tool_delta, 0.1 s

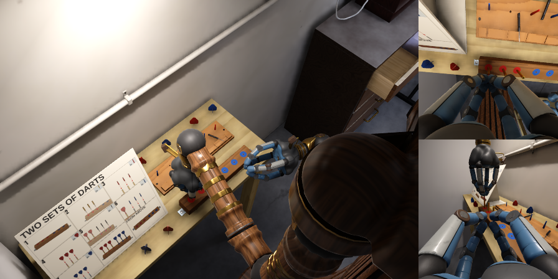R 188 1321 740, -94 2 -34, -23 71 67, 15, tips 0 -17 179, 17 0 179, 0 17 179, -17 0 179. L -18 1302 645, 0 100 0, -9 0 100, 0, tips 0 9 179, 9 -1 180, -1 -10 180, -9 0 179. Base. Camera 1431, 3 84 54, 100 -3 0

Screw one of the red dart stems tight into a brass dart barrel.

R500500500500500500501i500500500m500500500r500500500 L500500501500500500500t500489494i484500490m499517490r516500490 B500500500
